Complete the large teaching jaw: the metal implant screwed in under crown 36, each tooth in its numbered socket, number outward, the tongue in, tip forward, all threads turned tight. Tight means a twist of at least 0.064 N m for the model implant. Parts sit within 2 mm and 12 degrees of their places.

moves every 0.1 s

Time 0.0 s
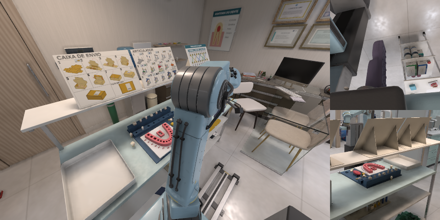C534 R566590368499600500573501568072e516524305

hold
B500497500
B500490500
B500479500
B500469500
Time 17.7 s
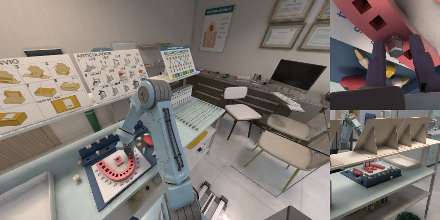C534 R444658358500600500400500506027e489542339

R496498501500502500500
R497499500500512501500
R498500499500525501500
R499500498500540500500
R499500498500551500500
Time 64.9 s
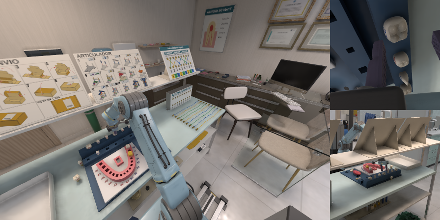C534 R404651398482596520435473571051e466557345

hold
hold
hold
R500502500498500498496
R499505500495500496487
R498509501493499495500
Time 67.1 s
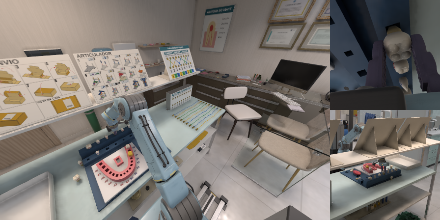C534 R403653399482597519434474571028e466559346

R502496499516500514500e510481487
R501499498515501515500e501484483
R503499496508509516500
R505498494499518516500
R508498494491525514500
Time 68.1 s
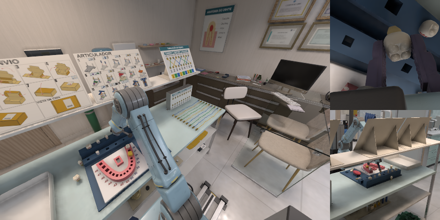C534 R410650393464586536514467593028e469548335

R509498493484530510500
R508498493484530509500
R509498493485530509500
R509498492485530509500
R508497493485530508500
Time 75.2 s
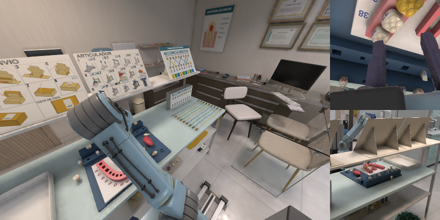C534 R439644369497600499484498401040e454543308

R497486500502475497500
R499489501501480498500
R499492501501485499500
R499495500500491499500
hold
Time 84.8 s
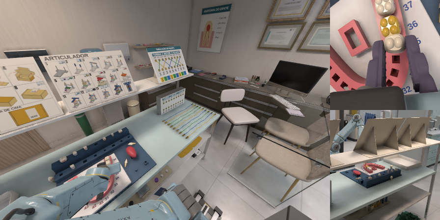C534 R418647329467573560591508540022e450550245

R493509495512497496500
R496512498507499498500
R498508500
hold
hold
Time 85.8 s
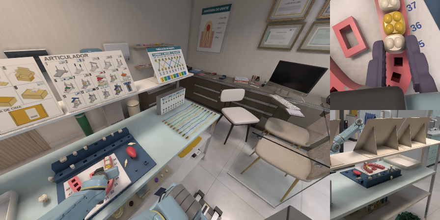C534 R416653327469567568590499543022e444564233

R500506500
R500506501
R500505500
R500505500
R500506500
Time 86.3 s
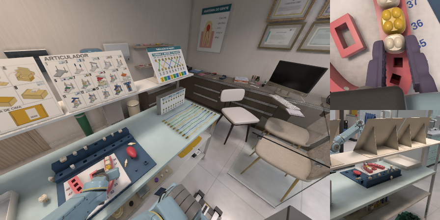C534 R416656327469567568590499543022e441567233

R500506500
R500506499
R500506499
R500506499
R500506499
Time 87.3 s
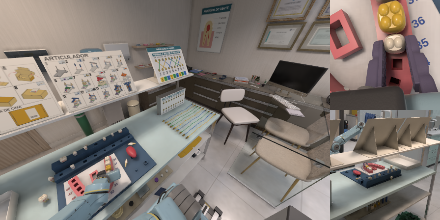C534 R417659328469566568590499543022e438572231

hold
hold
hold
R499500500500500500510
R500500500500500500504
R500500500500500500507
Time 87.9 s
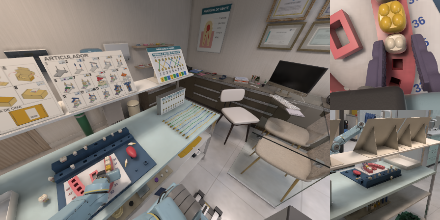C534 R416659328469566568590499543027e438572231

R500500500
R499500500
R499495500e503499497
R499488500e507494496
R497484508498499499500e504485509
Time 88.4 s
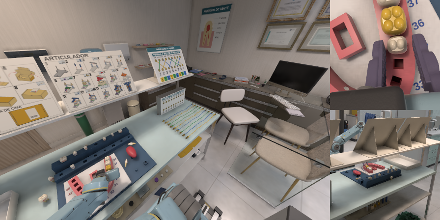C534 R416656328469567568590498543030e440571231

R494484520496498497500e499477527
R490488533494497495500e494474545
R488491541493496494503
R488494544492495494500e496470569
R489496542492495495500e500475567
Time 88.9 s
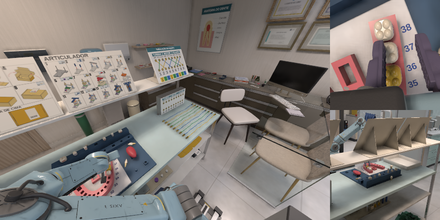C534 R410651348471577557587496550033e438557257

R490497535494496496500e504481559
R493498525496497497500e507486543
R496499516497498498500e507490531
R496500514497498498500e508492529
R496499514497498498500e510490532
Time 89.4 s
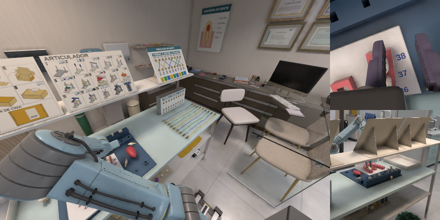C534 R407650360473583549584495554033e441549281

R495498515497498499500e509492529
R494498517497498499503
R493499523496497498500
R491498528494496497500
R490497533493496496500
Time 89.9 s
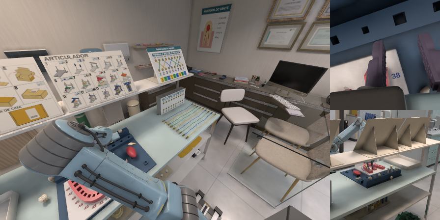C534 R402649372473588540581497559036e439552291

R489497539493495495500
R489498541493494496500
R490500539493495496500
R491503531494496497500
R493505521496497498500e494518523
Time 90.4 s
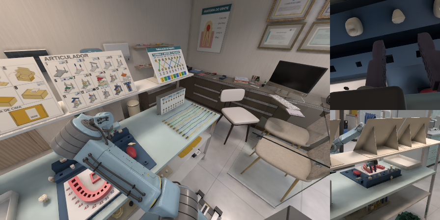C534 R397649392477594527575499566036e433564308

R496506512497498500500e496512514
R498503505499499500500
hold
hold
hold
R499503502498500498496
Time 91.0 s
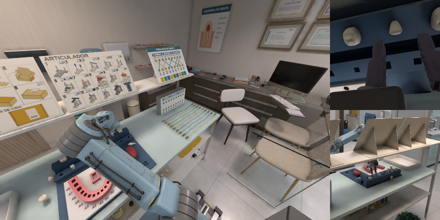C534 R396650394477594525574500567036e432567311

R498506504495500496487
R497510506494501495500
R498513506494501495494
R499515504496500496500
R499514502498500498496
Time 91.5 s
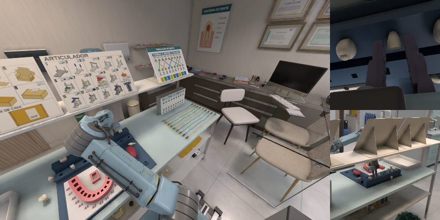C534 R396656396485598516575500567021e429575317

R500507501
R501503502
R501500501
hold
R500500500500500500483
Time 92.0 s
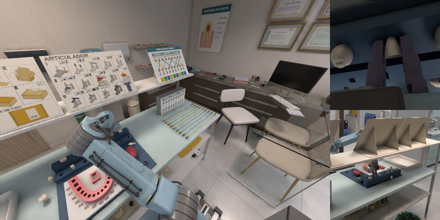C534 R396658397486598516575500567017e429576318

hold
hold
hold
hold
hold
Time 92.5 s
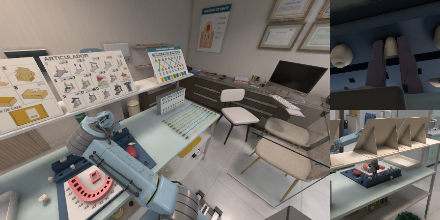C534 R396658397486598516575500566014e428576319

R500494499
R500487499501500502500
R501481498506500506500
R503479495509500509500
R506477482507499506500
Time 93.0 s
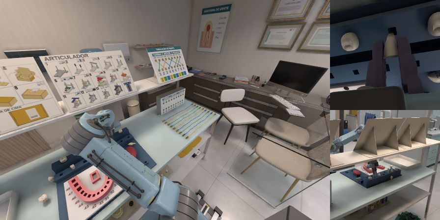C534 R397649395477594524575501567014e432568314

R508480468e509473469
R510488456499499499500e509475464
R512496450498498499500e510476464
R512500448499497499500
R512501447499498498500
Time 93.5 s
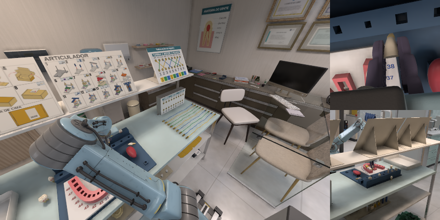C534 R403645370477595523572501570014e438554296

R512501446498498498500
R512501447498498498500
R512501447498498499500
R512501447498498499500e518485467
R512501448498498498500
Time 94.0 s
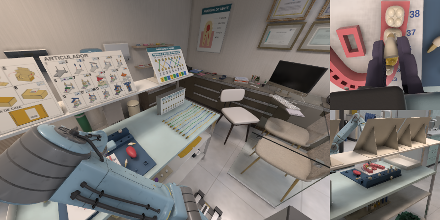C534 R409645340478596519569501572014e447544278

R512502446498497498500
R512502448
R512503448499498499500
R510506451498498499500e517495473
R509511459498498499500
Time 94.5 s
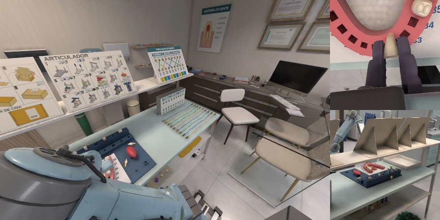C534 R416648313480597516566501575014e458538262

R506514473
R503514487
R501510495
hold
hold
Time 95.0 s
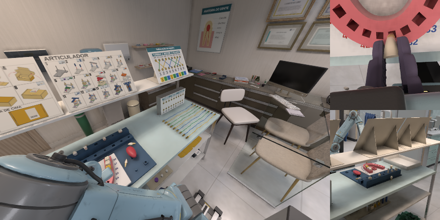C534 R417652307480597515566502575014e458538260

hold
hold
R500501500499500498500
R500502500498500496500
R500504500498500496500
R501505500
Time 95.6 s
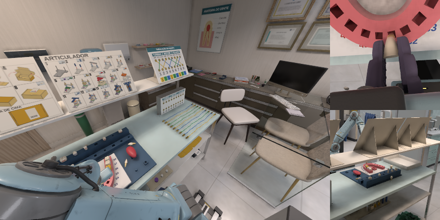C534 R417653307484598513566500575014e456540259

R500506500
R500506500
R500506500
R500505500
R500505500
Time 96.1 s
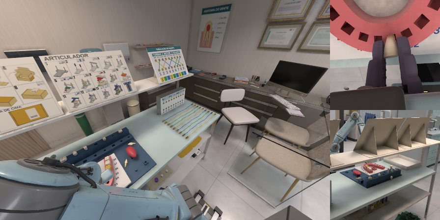C534 R417657307485598513566500575014e454541260

R500506500
R500506501
R499506500
R499506500
R500506500
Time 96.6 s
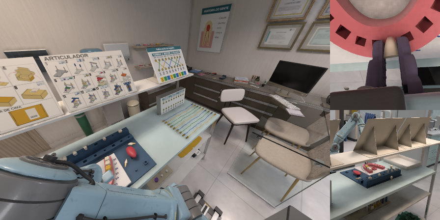C534 R417660307485598513566500575014e452543262

hold
R500500500
hold
hold
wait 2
R500500500500500500510
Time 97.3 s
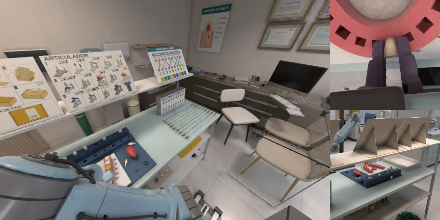C534 R417660307485598513566500575014e452542262

R500500500500500500504
hold
hold
R500500500500500500503
R499500500
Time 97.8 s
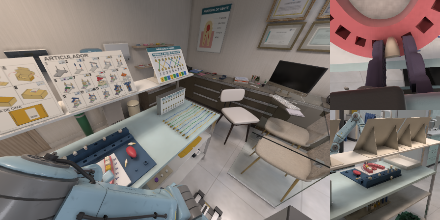C534 R417660307485598513566500575021e452542262

R499499499
R499492499
R500484500500501500500
R502474504499502500500
R504470511498505499506
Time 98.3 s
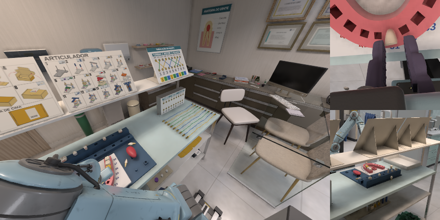C534 R418651308485598513568501574021e456540259

R509479525496513499500
R513494537494519498506
R515508544493521497500e474512524
R515518543494521497505
R515522542495521497500
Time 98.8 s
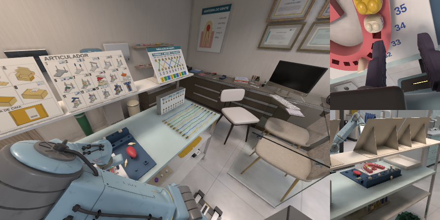C534 R425653329493600506589504545035e449543269

R515521541495521496503
R514519536496519496500
R511517531497516497500
R508512523498512498500
R506508516498508499500e488513513
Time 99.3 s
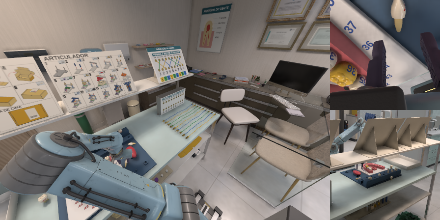C534 R431662345500600500599500516038e436554285

R503504508e493508506
Re498502501
hold
hold
R501503502500502499496
R501506504500504499487
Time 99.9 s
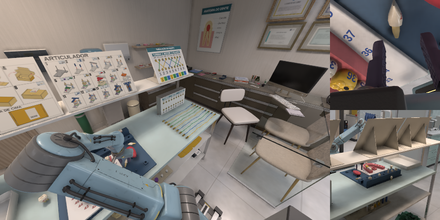C534 R431663347500600500599500513038e433557286

R501510506501504500500
R501512507501504500493
R501514505500503500500
R501513502500502500496
R502508500
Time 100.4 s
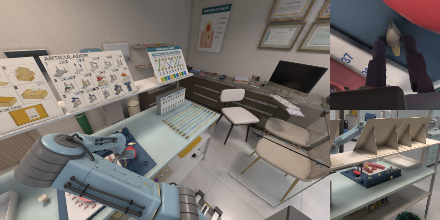C534 R432669349500600500600500507021e430562290

R501503499
hold
hold
R500500500500500500481
hold
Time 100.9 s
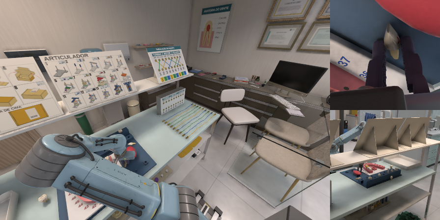C534 R433670349501600500600499507018e430562290

hold
hold
hold
hold
R501497500500502500500
R501494500500506500500
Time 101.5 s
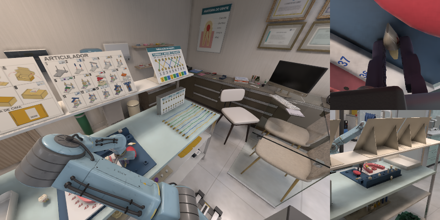C534 R433670349501600500600499505016e430562290

R502494500499514500500
R504497499499522500500
R506499500499528500500
R507499499499531500500
R507499499499533500500e491513492
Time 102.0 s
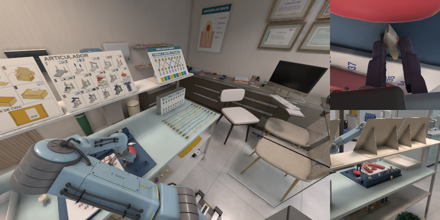C534 R435668349501600498593499463016e428565287

R506499499499533500500
R506500499499533499500
R507499500499533499500
R506499499500533499500
R506500499499533499500
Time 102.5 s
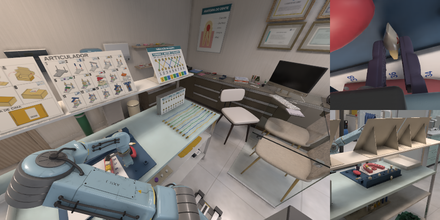C534 R439667349501600496552496415016e423571284

R506500499499529499500e492514497
R506499500500525499500
R503500499500518499500
R502500500499512500500
R501500500500506500500
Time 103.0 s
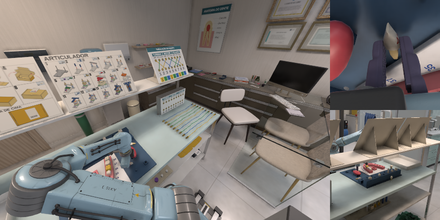C534 R441667348501600494513494401016e420577282

R501500500500502500500
R500500500
hold
hold
hold
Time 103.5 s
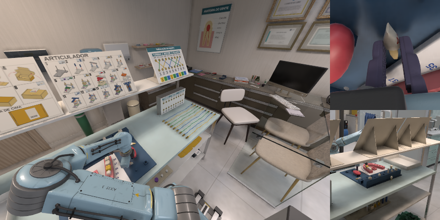C534 R441667348501600494511494401016e420577283

R500501500499500500500
R499501500497501500500
R499503500497501500500
R499505500498500501500
R500506500
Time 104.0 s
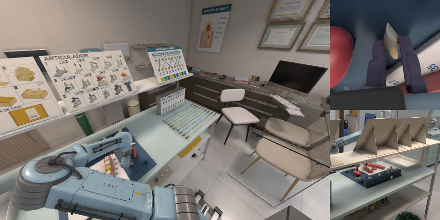C534 R441669348500600491511491401016e420577285

R500505500500500500500
R500505500
R500504500
R500503500
R500500500
hold
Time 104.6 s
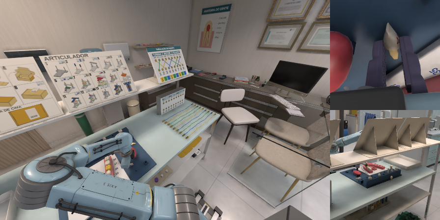C534 R441670348501600491511491401016e420578286

hold
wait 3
R500500500500500500510
R500500500500500500504
hold
hold
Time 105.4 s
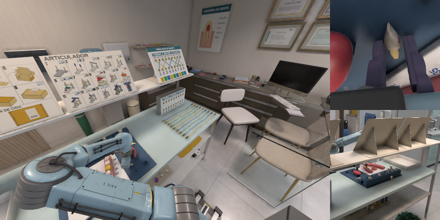C534 R441670348501600491511491401020e420578286

R500500500500500500503
R500500501
R500499502500500501504
R500496502500500505500
R500492502500500510504
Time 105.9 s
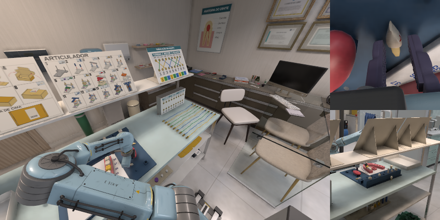C534 R441669349497600491511491401025e421577287

R501490502499500518500
R501490503498500525505
R501489504498500531500
R501488504499500533504e535473555
R502487504499500531500e534482554
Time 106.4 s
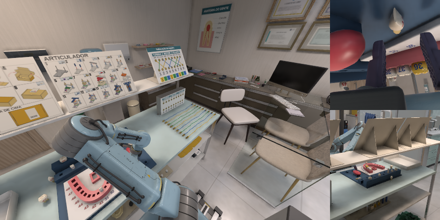C534 R441664351452587489514495401038e435561308

R501488504499500527500
R501491503500500520500
R501495501500500513500
R500498500
R500499501499500502503
